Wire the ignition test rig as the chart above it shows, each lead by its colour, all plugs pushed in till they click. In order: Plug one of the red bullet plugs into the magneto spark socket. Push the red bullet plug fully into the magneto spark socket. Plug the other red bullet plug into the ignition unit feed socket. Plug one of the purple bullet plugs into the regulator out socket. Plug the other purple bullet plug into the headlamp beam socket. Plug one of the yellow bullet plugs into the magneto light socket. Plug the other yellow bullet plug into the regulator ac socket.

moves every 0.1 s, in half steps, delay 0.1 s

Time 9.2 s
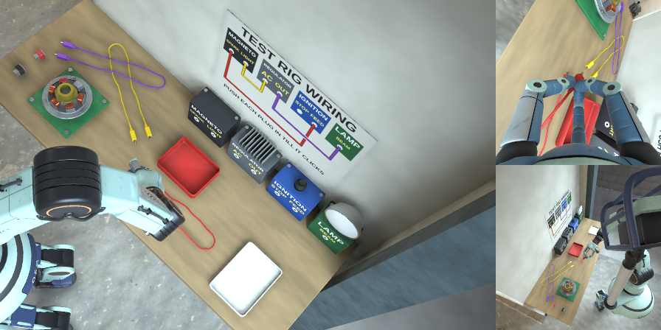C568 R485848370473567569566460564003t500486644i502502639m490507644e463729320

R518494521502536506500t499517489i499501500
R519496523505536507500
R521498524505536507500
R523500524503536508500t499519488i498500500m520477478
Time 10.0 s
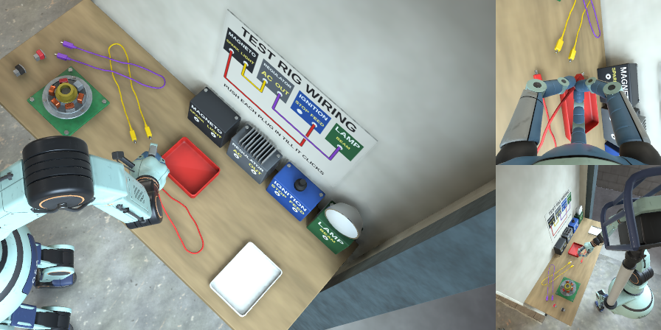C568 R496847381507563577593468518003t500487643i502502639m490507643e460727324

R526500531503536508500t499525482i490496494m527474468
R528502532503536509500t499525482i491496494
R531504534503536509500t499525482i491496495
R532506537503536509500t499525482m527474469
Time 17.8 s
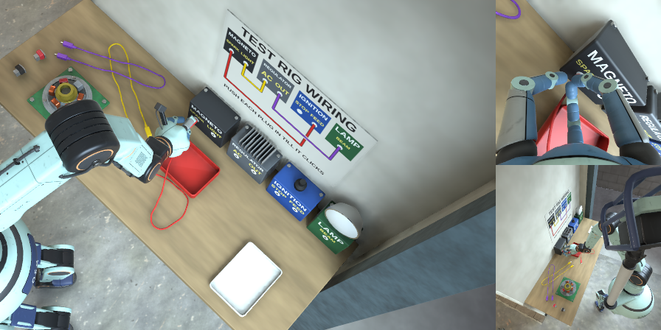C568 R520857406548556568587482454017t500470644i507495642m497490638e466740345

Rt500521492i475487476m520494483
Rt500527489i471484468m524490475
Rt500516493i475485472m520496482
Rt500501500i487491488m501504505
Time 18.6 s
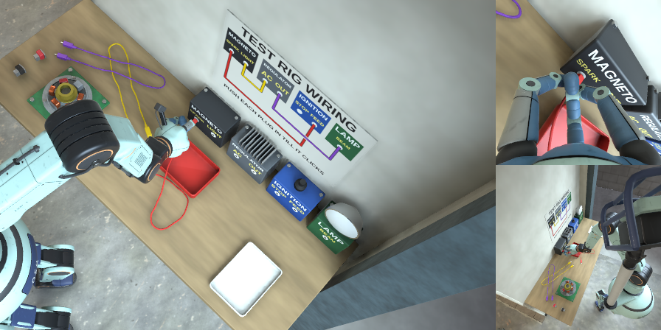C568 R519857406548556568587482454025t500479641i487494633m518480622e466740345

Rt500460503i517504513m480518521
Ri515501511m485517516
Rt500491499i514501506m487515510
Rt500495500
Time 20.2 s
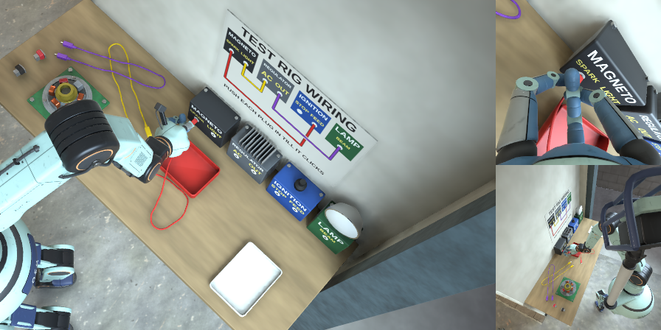C568 R520857406548556568587482454033t500478641i482493632m523478622e466740345

hold
Ri488490485m503507503
hold
Rt500504498i489490486
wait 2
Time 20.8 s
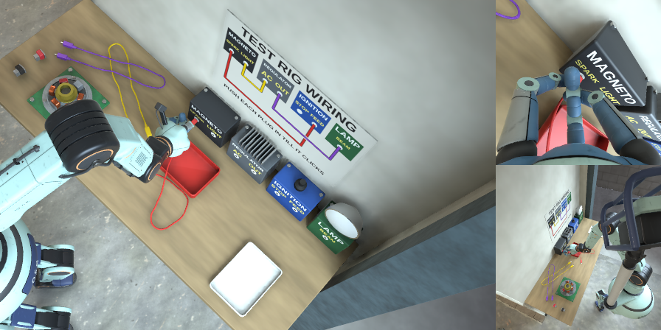C568 R520857406548556568587482454033t500481640i481492632m525477621e466740345

Rt500500501
Rt500499501
hold
hold
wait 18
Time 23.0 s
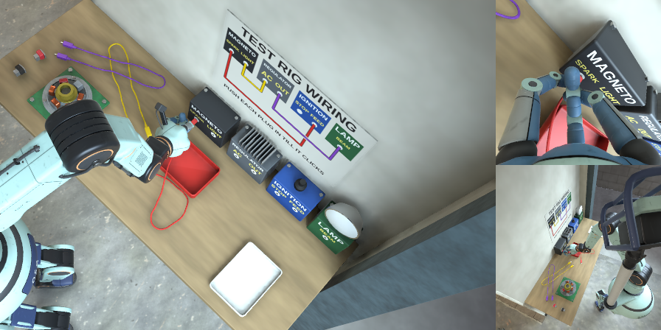C568 R520857406548556568587482454033t500482640i480492632m525477621e466740345

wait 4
Rt500501500
Rt500455507i520508515m458533526
Rt500458507m456534526
hold
Rt500490499
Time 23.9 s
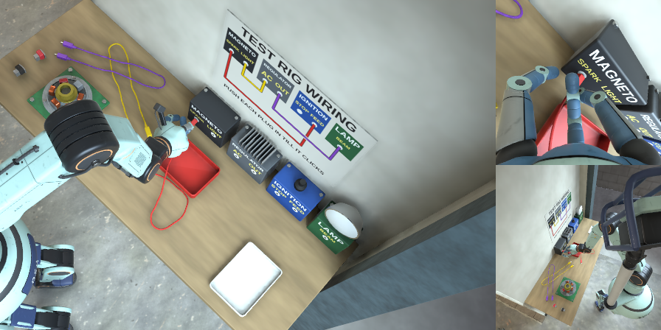C568 R518857405547557567587482454043t500449648i482501636m510484629e466740345

Ri516496508
Rt500496500i515495507m487520511
Rt500500502i505489500m502512506
Rt500516501i493482489m514505497
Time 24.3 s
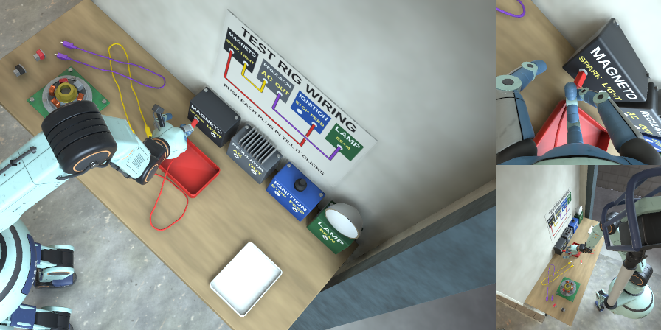C568 R518857404547557567587482454044t500438647i484505639m496489635e466739345

Rt500533496i484477475m525499486
R511502513t500504498i532508509m482525513
Rt500502499i534513510
Rt500509501
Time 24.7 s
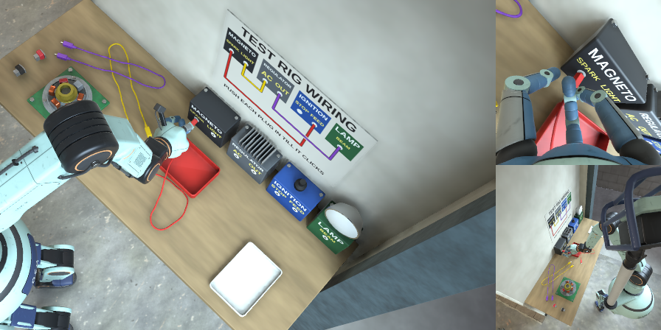C568 R519857405548557567587482454035t500460646i484498635m510481626e466739345

Rt500496500
Rt500482500m488509506
Rt500478499
Rt500490499
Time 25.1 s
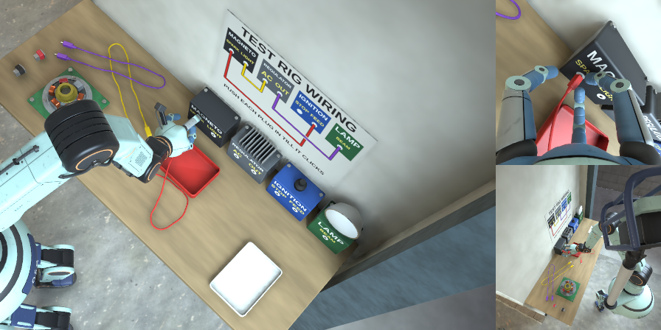C568 R520856406548556568587482454042t500447648i518510647m490508643e466740345

Rt500502499
Rt500510500
Rt500513500
Rt500512500
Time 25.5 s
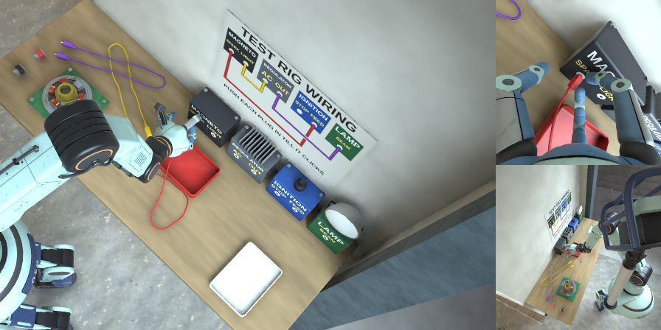C568 R520856406548556568587482454043t500446647i519511647m490508643e466740345

Rt500512500
Rt500512500
Rt500512500
Rt500512500
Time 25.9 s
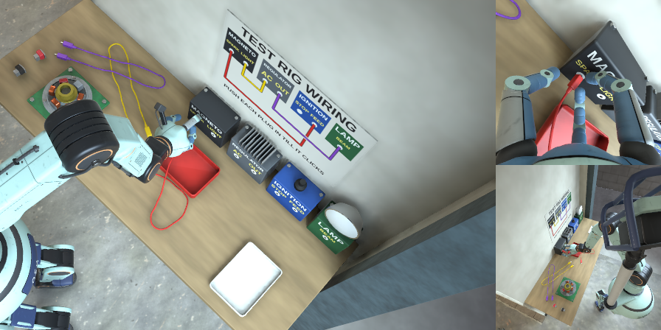C568 R520856406548556568587481454033t500462647i519511647m490509643e466740345

Rt500512500
Rt500510496i486492493m504495498
Rt500519491i474485483m516488489
Rt500501501i503502501m489503505
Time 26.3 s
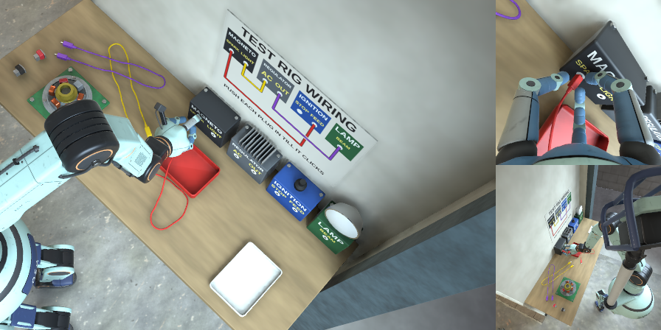C568 R520857406548556568587482454020t500477646i516509646m490508642e466740345

R497496497t500496504m484507507
R490488491m485509507
R483478481m487505505
R475466473503498503500m495502501
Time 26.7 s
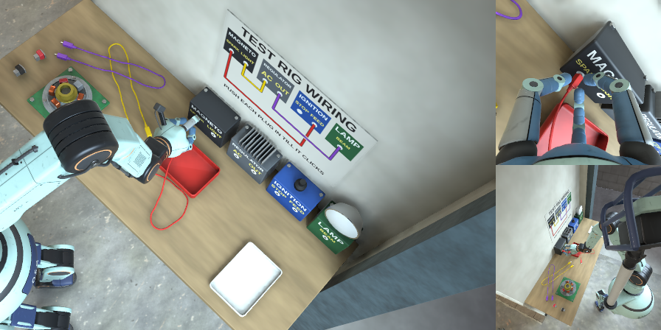C568 R519856405548556568587482454024t500479646i517509646m484510646e465739345

R469462466509496507500m499500500
R464462460515494514500m502499499
R467470461519492519500
R474480469521488522500
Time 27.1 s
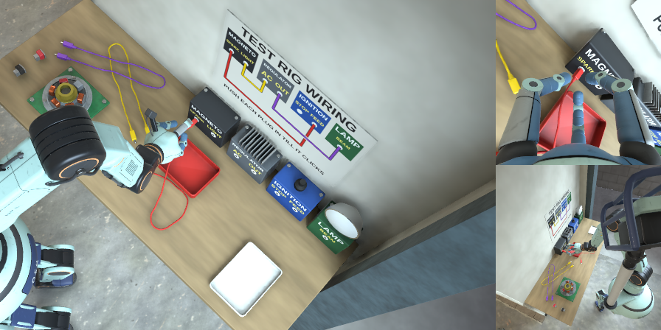C568 R512848398543554572589489455029t500478647i518511647m479512647e461731337

R481490475521486524500
R486496478520484527500
R489500481516482528500
R490502482514480529500
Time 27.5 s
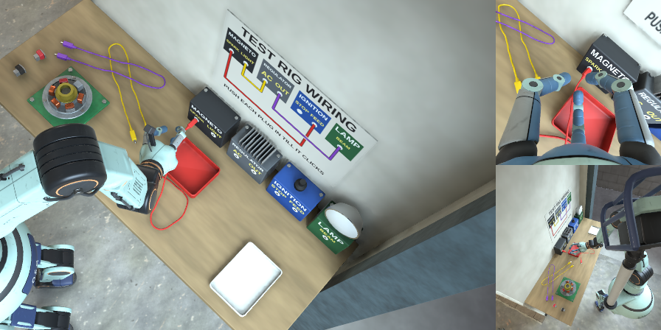C568 R507844392527548583592512463028t500478647i518511647m481511646e464732330

R490502484511478526500
R491502486507474525500
R492504488502474525500
R492504490500472523500
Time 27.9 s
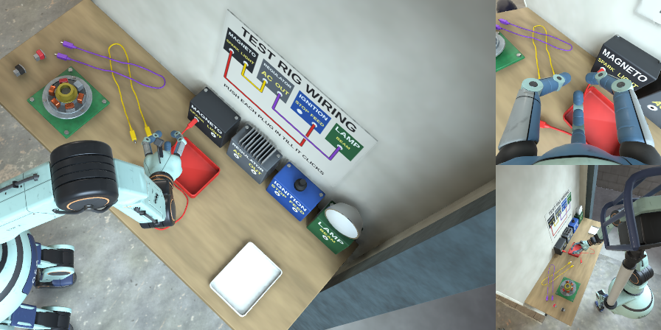C568 R503844389503544590592533481028t500478647i518511647m481511646e470736325

R492504490497470520500
R495504491491470518500
R495504491487470517500
R494504494486470514500
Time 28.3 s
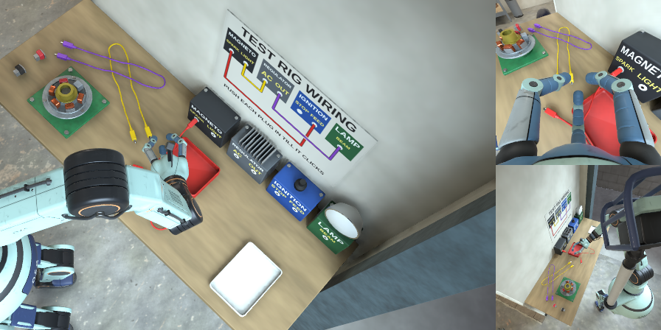C568 R501845387477545586588548499028t500478647i519511647m481511646e474741324

R494502494482470510500
R494502494480472509500
R494504494477474508500
R494504496475474507500
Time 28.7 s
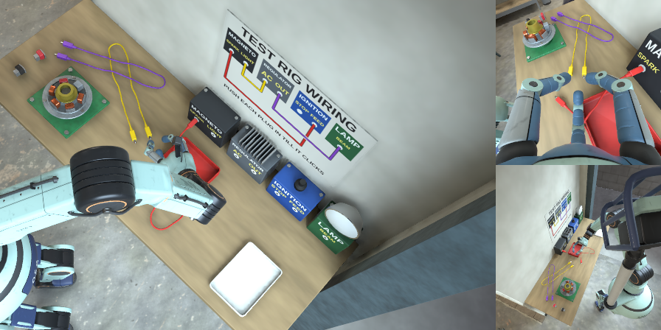C568 R499846384455553572582556511028t500478647i519511647m481511646e476744327

R495502498474474505500
R495504498473476503500
R494506496473478501500
R492506496471480502500
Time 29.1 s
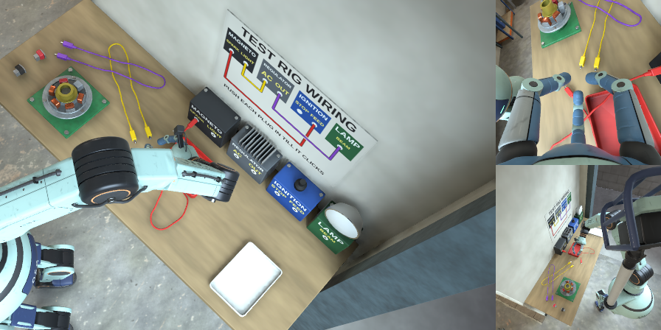C568 R498847383441563550577562514028t500478647i519511647m481511646e476746333

R493506498470480500500
R495508498470480498500
R492512496468480499500
R493514498467482497500
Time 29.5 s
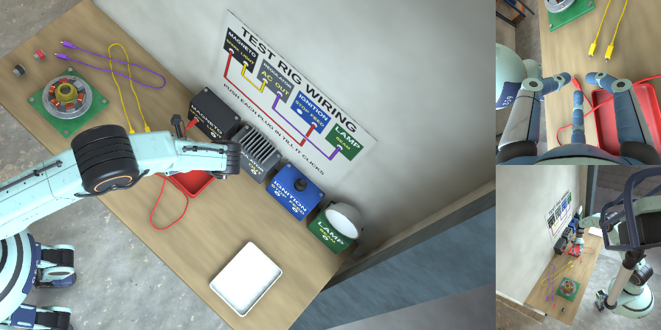C568 R496849381435571526575565512028t500478647i519511647m481511646e476748339

R495518498470484494500
R495530498473486495500
R496536499480490497500
R498534501490494497500
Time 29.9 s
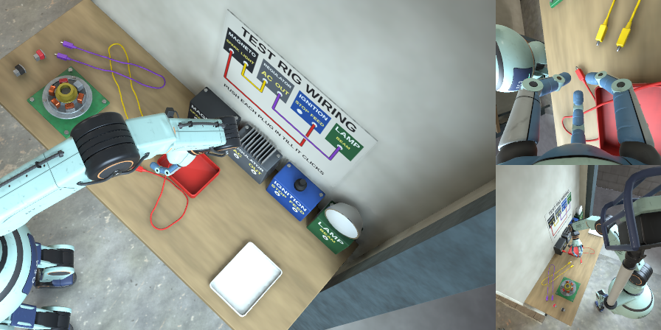C568 R495854380435576501576565506028t500478647i519511647m481511646e475752347

R497524499497498499500
R497512499
R500504500
hold
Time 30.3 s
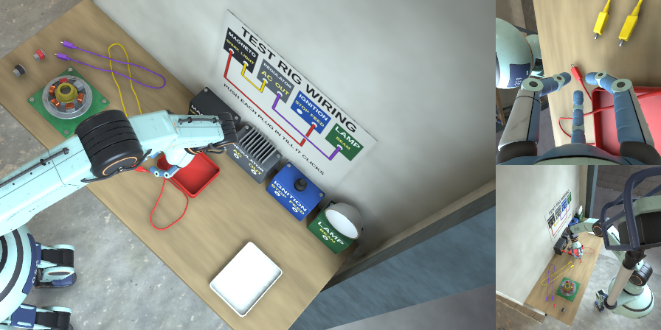C568 R494859379436577496576564505028t500478647i519511647m481511646e476756349

hold
R490504495499500504500
R477510489499498509500
R472518487500498511500
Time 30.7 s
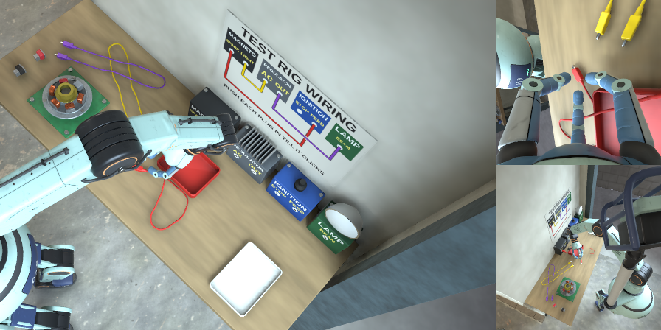C568 R493860379434575496575566505028t500478647i519511647m481511646e476756349

R474522488500498511500
R482524491
R490522497499500503500
R496514501
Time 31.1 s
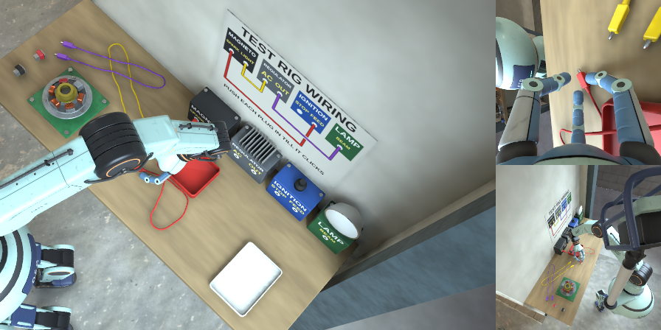C568 R488864376430571495571570506028t500478647i519511647m481511646e478759349

hold
R500500500
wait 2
R500502500
R500504500
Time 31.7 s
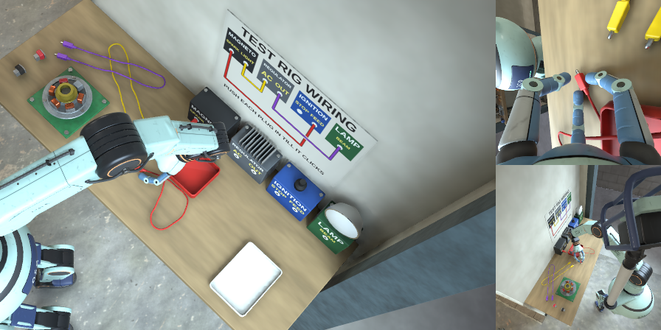C568 R488866377430571494571570505028t500478647i519511647m481511646e478760350

R500506500
R500500500i501501500
hold
Ri501502501
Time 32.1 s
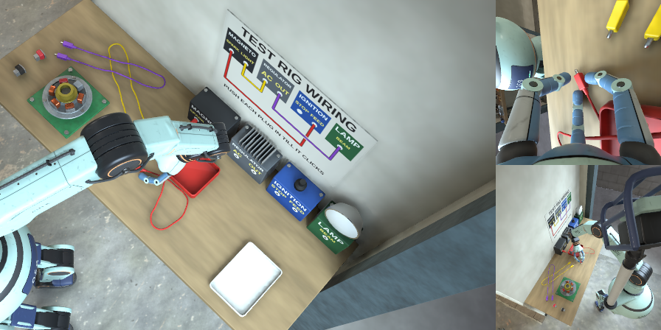C568 R488866377430571494571570505027t500478647i519510646m481510646e478760350

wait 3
R497504499t500501500i499500500
R496506499t500506498i492496497m507496498
R496508499501500502500t500516493i481490490m518490491
Rt500525486i470484479m529484480
R500502500t500524485i470484475m530484475
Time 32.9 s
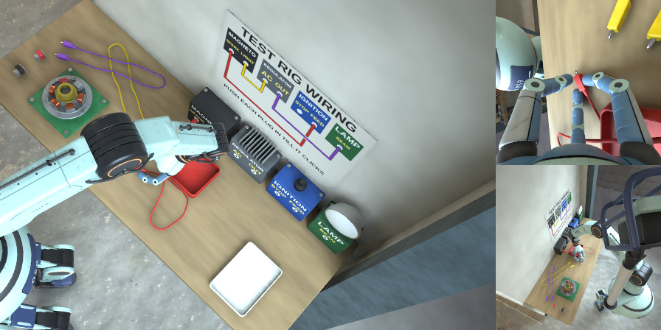C568 R487867377429571495570571506013t500485644i512506644m487506644e478760350

Rt500516490i470487476
Rt500514491i470487475m529487477
Rm529488477
hold
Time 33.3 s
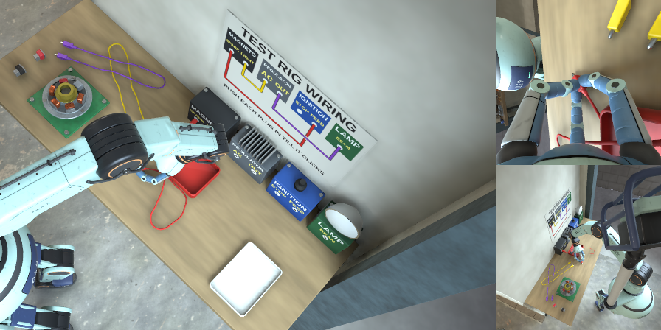C568 R487867377429570495570571506003t500494640i511502643m489503642e479761350

Rt500513492i469488475
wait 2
R500486500
R501468497501502497500
R502448493503510497500
R504434488504520494500
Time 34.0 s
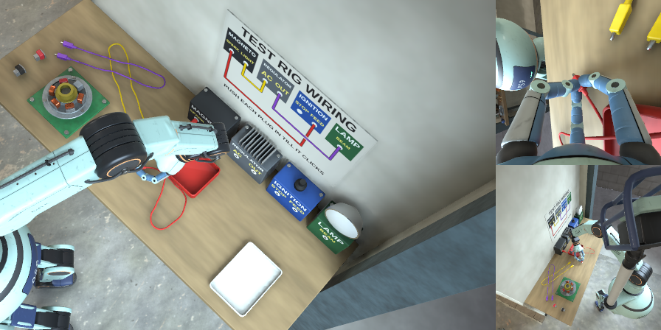C568 R487863376430571495571571505003t500494640i511502643m489503642e477758349

R509430482506526492500t500512492i468488474m530489477
R512436479506532492500
R519446476506536494500
R527456474506536494500
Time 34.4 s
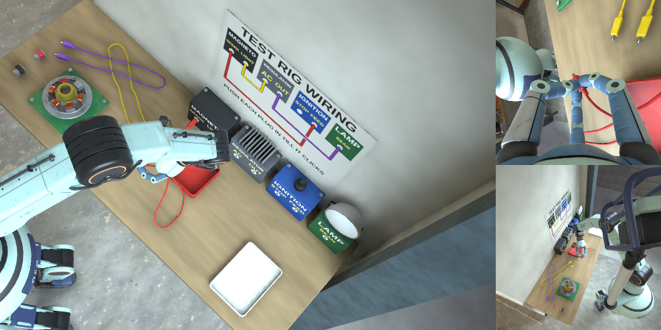C568 R489849373434575511575566494003t500495640i511502643m489503642e472744340

R530462470504536494500i468489473m530489477
R532466470504538494500
R534470469504536494500
R536472470504536492500t500511493i467489473
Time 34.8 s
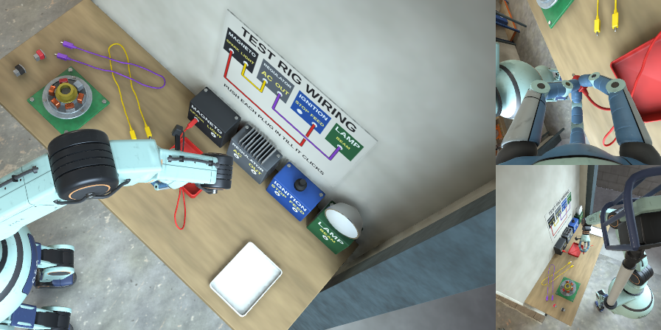C568 R495841368444577532573563476003t500495640i511502643m489503642e468735329

R534472471502536495500m530490477
R535472468502538495500
R537474468504536494500i467489472
R539472467504536494500
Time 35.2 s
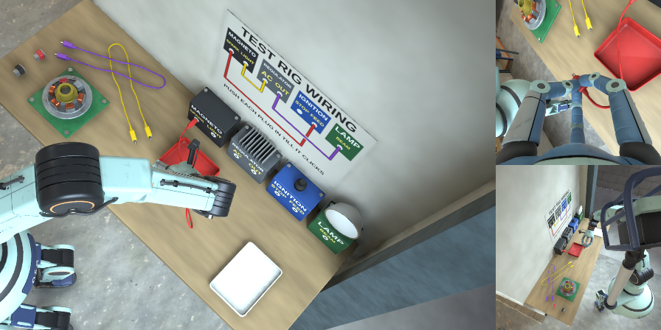C568 R503835362459578547567561457003t500495640i511502643m489503642e464730321

R539474467504538494500
R538476470504538494500
R542478468505536496500t500510494
R542480468505536496500i466490471m531490476
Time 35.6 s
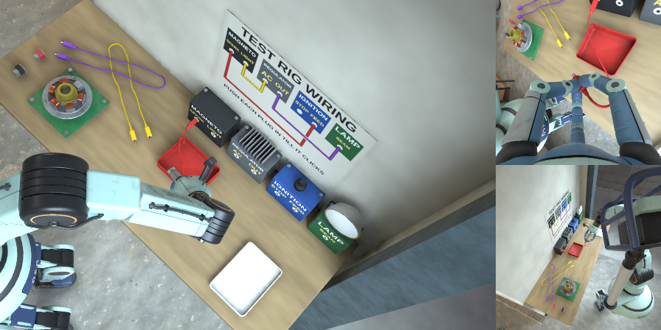C568 R513829355478578559555560442003t500495640i511502643m489503642e459725315

R546484469505538496500
R547488471506538498500
R549492472506536500500
R550496474506536500500t500509494
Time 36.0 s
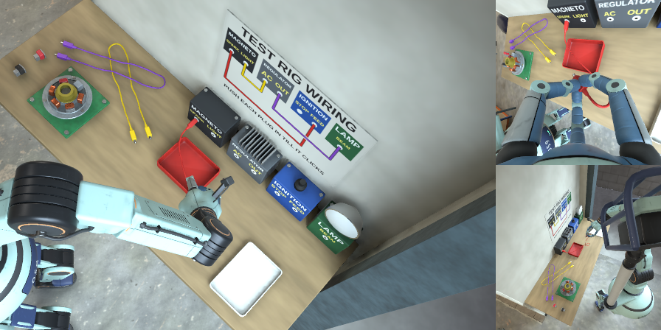C568 R525825348499575566535562430003t500495640i511503643m489504642e458724310

R551500476506538500500i465490470
R553504475509536501500t500509495
R555512476510536503500
R558518479510536503500
